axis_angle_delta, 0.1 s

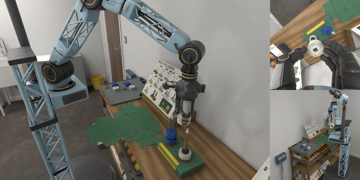R 426 -651 290, -1 2 -100, 73 68 0, 52, tips 0 -37 176, 30 31 178, 0 39 178, -30 30 178. Base. Camera -86 -1053 740, 48 75 -45, 83 -56 -5

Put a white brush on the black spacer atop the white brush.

position: 0.3 -2.1 -0.9; rotation: -0.58 -0.25 0.78 0.9; gripper: 3.7; thumb: 0.0 0.7 -0.1; index: 0.0 -0.1 0.0; middle: 0.0 -0.9 -0.2; ring: 0.0 -0.1 0.0
base: 0.0 0.0 0.0
